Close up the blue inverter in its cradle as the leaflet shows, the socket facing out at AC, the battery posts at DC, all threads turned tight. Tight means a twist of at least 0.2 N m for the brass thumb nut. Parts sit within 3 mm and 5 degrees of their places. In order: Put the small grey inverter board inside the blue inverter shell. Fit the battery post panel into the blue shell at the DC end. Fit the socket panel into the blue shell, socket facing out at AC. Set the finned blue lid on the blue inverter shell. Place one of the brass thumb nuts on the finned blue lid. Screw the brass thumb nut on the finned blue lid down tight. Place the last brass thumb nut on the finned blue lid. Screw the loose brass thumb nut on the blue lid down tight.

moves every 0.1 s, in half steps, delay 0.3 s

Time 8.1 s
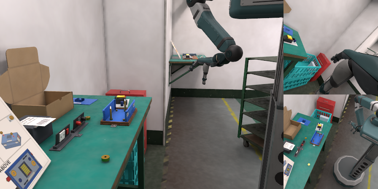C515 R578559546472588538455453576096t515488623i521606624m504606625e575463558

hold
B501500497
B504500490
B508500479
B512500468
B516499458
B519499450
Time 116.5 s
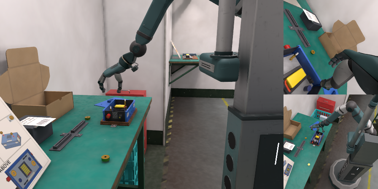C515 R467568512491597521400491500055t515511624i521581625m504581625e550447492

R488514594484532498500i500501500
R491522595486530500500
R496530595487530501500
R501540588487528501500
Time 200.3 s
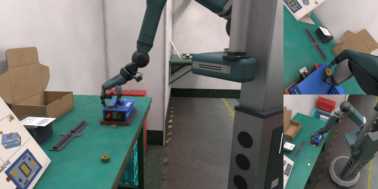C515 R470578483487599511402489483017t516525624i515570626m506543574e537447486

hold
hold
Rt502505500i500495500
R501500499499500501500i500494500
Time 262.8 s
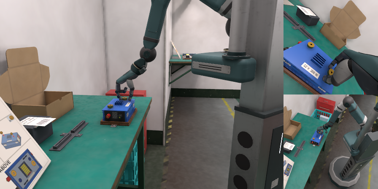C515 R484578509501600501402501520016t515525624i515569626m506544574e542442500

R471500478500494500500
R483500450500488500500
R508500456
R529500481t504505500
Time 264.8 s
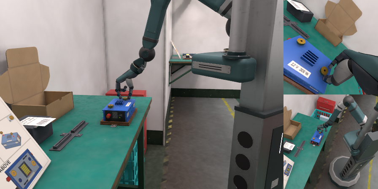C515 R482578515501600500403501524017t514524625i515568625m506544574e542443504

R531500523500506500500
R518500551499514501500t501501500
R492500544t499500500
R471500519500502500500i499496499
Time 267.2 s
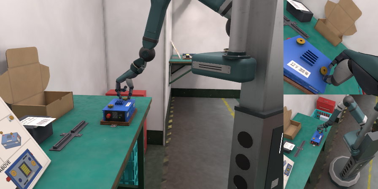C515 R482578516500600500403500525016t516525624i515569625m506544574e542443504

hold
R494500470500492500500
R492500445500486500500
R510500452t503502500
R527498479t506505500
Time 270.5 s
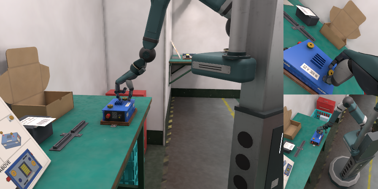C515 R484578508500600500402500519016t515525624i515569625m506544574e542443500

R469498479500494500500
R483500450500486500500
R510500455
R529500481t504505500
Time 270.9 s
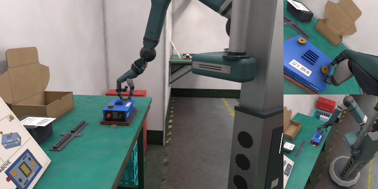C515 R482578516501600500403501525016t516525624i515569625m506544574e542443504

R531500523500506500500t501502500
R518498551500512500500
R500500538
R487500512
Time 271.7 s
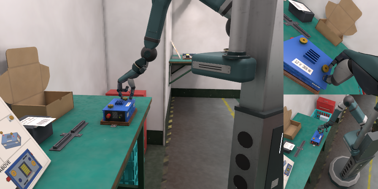C515 R484578515501600500403501525016t516526624i515569625m506544574e543443504

hold
hold
R500500497511484503500t500497500i500502500
R502500496523470503500
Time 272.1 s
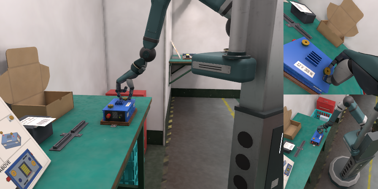C515 R483578513501600500403501523016t516526624i515569625m506544574e542443502

R502500493528464504500
R502500493528464504500
R503500492528466504500
R502502493527468505500t499500500
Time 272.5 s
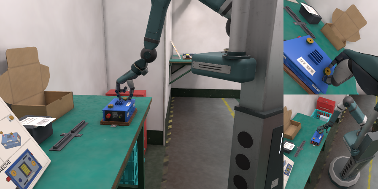C515 R483578512498599511400497508019t516523624i515570625m506544574e542443502

R502502496517480503500
hold
hold
hold
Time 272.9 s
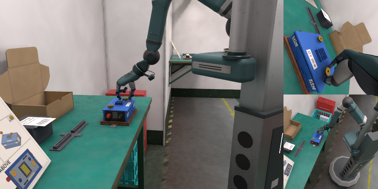C515 R483578512490595529402495483019t515523624i515570625m506544574e541444500

R500500497t500505500i500495500
R503500494499500501500
R504498496t501505500i500495500
Rt501505500i500495500
R501500499i500499500
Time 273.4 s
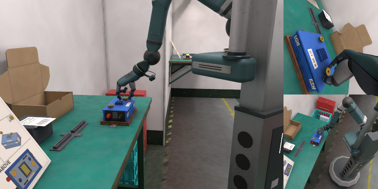C515 R483578511490595530402495482016t515525624i515568626m506544574e541444500

Rt500499500i500498500
Rt501508498i501490497m500500499
Rt502516495i503481494m500500497
R501500501494506500500t502523492i504475491
R500498503486516500500m500500497
R498498504480524499500m500500497
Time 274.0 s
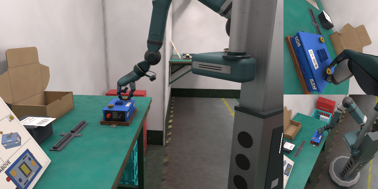C515 R484578511489595530402494482011t515529624i515566626m506544574e541444500

R498498504477526499500m500500497
R501498504479526501500m500500497
R501498504480524499500t504522492m500500497
R501498504482522501500
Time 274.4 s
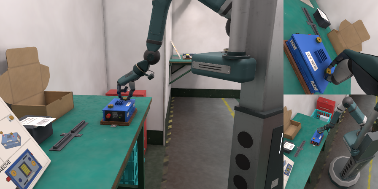C515 R484578511492597522400494493008t515531624i516564625m506544570e541443500

R501498504483520502500t506522492m500500497
R503500506486518502500
R503500506489516503500
R501500504489516503500t507522492m500501498
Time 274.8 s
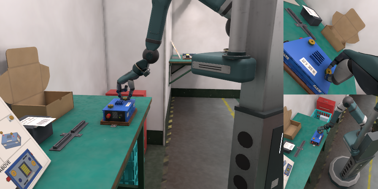C515 R484578511495600508401494512008t512531624i516563625m506544566e542443501

R503500503489516503500
R504498504489516503500
R504500504490516504500
R504500504490514504500
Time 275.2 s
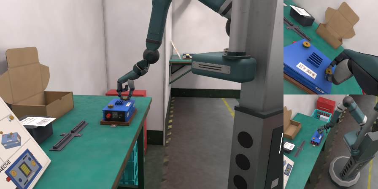C515 R484578511493600499403494525008t512531624i516563625m506544564e542443502

R504500504490514504500t508521492
R504500504489516505500
R504500504489516505500
R504500504489514505500
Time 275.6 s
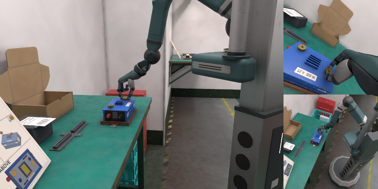C515 R484578511490599492407494536008t512532624i516564626m506545563e542444503

R504500504489514505500
R504500504489514505500t509521492
R504500504489514505500
R504500504491512505500
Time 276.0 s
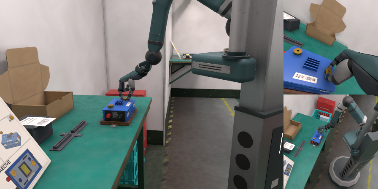C515 R484578511485598485412494547008t513532623i516564626m506545563e542444503

hold
hold
Rt507516495i502482494
Rt502505499i500494499
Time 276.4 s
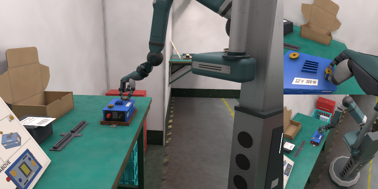C515 R484578512479596479417494556008t513532623i516564626m506545563e541445504

Rt500499500i500501500
Rt500497500i500503500
Rt500495500i500504500
Rt501493500i499505499m500499505
Rm500499506
Rt502497501i499501500m500500506
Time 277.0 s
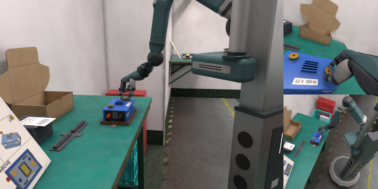C515 R484578512479596479418494556011t513530624i516567626m506545563e541445504

Rm500500506
Ri500499500m500500505
Rm500500502
Rm500500502
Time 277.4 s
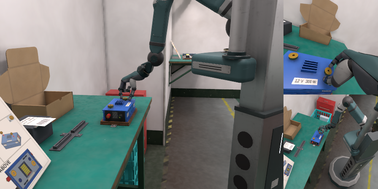C515 R484578512479596479418494556019t514524624i515571625m506544568e541445504

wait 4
R500500497
hold
hold
hold
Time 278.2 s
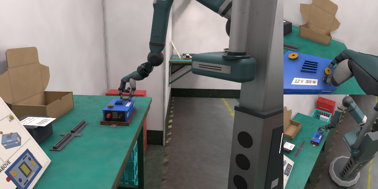C515 R484578512479596479418494556019t515523625i516570625m506544574e541445504

R499500499516480496500
R496500496534460492500t501499500
R497500494540454490500
R497500494540452490500t499499499
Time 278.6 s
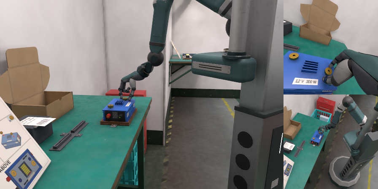C515 R484578512480596480416494555019t515524625i516570625m506544574e541445504

R496500493540452493500
R497502491540452493500t498499500
R499502493540452493500
R499502493537456492500
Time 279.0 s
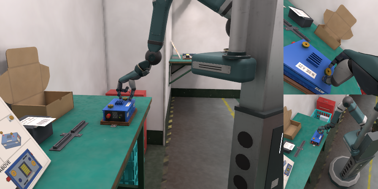C515 R484578511489599504403489519019t516523624i516570625m506544574e541444502

R499502496523472495500
hold
Rt500501500
hold
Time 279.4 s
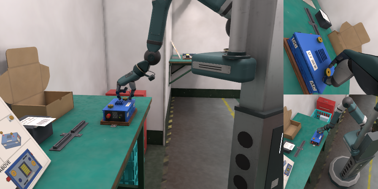C515 R483578511489595529402494484020t515522624i516570625m506544574e541444500

Rt500505500i499495500
R503498500
R506498500t500504500i500495500
Rt500504500i500494500
R503500500500498500500t500504500i500497500
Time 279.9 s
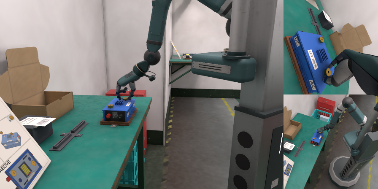C515 R483578511489595530402494482016t515525624i515568625m506544574e541444500

Rt500504500i500499500
R500500500500500500500t500504499i501493498
Rt502512496i503483495m500500498
Rt502520493i504476491m500500497
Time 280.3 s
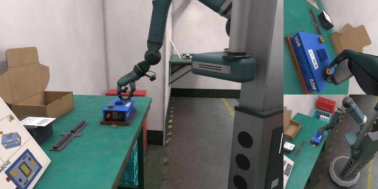C515 R484578511489595530402494482011t515529624i515566626m506544574e541444500

R500500503490510498500t502522492i504476491m500500497
R501498504482522498500t503523492i504476491m500500497
R500498506477526499500m500500497
R500498506477528499500m500500497
R501498507479526501500m500500497
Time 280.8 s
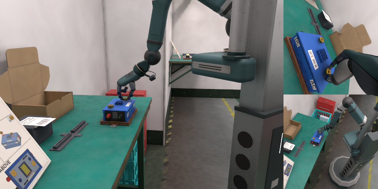C515 R484578511490596528401494485009t514530624i515563625m507544571e541443500

R503500509482524501500
R503500509483522502500t503521493m500500497
R503500509486520502500
R505500509486518502500m500500497
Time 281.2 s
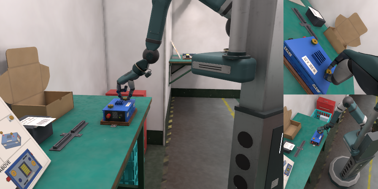C515 R483578510494599513400494505008t515531624i515563625m507544568e542443501

R505500509487518501500
R505500509489516503500
R507500510489516503500
R507500510489516503500
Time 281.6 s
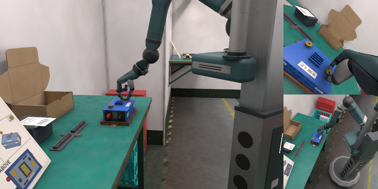C515 R483578510494600503402494520007t514531624i516562625m507544565e542443501

R507500510489516503500
R507500510489518505500
R507500510489518505500
R508500512489516505500t506521493m500501499
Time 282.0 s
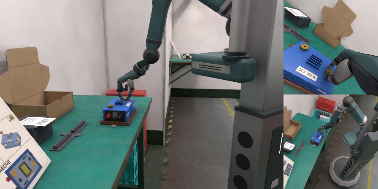C515 R483578510492600495405494531007t514531624i516562625m507544563e542443502

R508502512490516504500
R508502512489516505500
R508500512489516505500
R510502510489516505500
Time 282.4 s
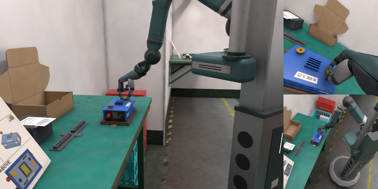C515 R483578511487598488410493542007t513531624i516562625m507544563e542444503

R510502510489516505500
Rt507521492i503478491
hold
hold
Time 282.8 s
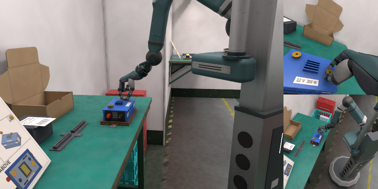C515 R483578511481596481415494552008t514531624i516562625m507545562e541444503

hold
R501500501500500500500
hold
hold
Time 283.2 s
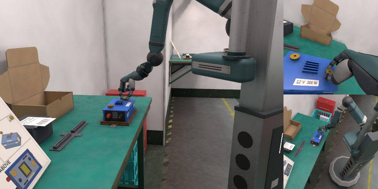C515 R483578511479596479417494556007t515532623i519562626m507545562e541445504

Rt507520493
R500500500500500500500
hold
hold
Rt500514495i502480492
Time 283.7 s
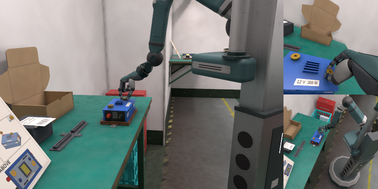C515 R483578511479596479417494555006t515532623i518562625m507545562e541445503

Rt495507498
Ri500484493
Rt494504498
Ri498484493
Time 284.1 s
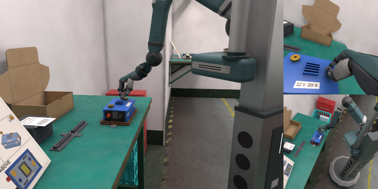C515 R482578510479596479417494555000t523549618i519554623m507545562e541445503

Rt496503497i502485493
R510504504t496496500i501493497m500500502
Rt494482504i498506501m500498507
Rt493474505i496517503m499500508
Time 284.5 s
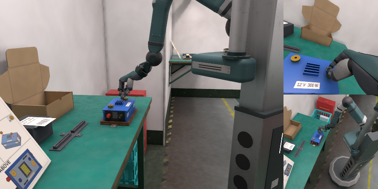C515 R482577510479595479417493555000t521548618i517554624m507545562e541445503

Rt493472505i497520503m499499509
Rt493478503i497516501
R500500500t497492502i498506500
Rt499501501i499500500
